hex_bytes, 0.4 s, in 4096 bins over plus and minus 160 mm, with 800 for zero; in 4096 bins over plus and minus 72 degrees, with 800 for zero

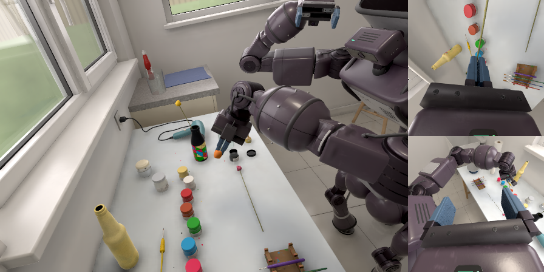R 330 139 811, -33 28 -90, -94 -18 29, 94. L -18 395 564, -51 86 -2, 82 48 -31, 2. Camera 648, -9 52 85, 99 17 0

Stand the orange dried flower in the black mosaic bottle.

800800800800800800000A1D5015F9871746995FED
